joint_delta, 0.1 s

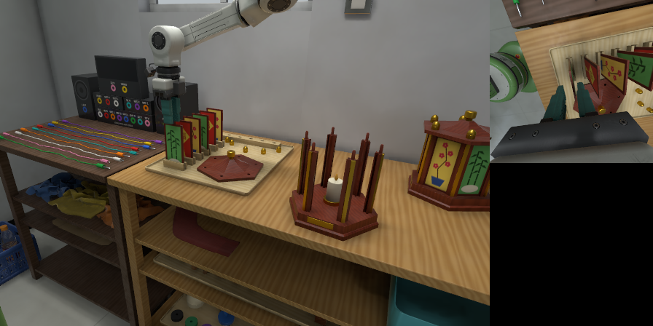R joints 41 85 -122 130 -116 70 3, 573 82 171, 0 0 -100, 100 3 0, 24. Torso joints 536. Base. Camera -140 -537 415, 82 42 -39, 46 -89 3

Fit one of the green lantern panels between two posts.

R498481479482476491498500 B500500500
